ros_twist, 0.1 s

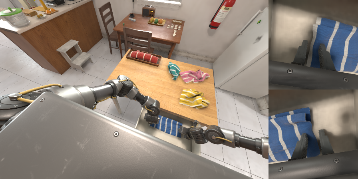R 358 -293 726, 24 6 -97, 0 -100 -6, 27. L 358 -38 726, 25 -7 -97, -1 -100 7, 27. Base. Camera 114 26 1519, 50 20 -84, 37 -93 0

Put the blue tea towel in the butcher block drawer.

right_twist: {linear: {x: -0.009, y: -0.013, z: 0.033}, angular: {x: 0.00, y: 0.00, z: 0.00}}
right_gripper: {position: 0.027}
left_twist: {linear: {x: -0.001, y: 0.003, z: 0.032}, angular: {x: 0.00, y: 0.00, z: 0.00}}
left_gripper: {position: 0.027}
cmd_vel: {linear: {x: 0.000, y: 0.000}, angular: {z: 0.00}}
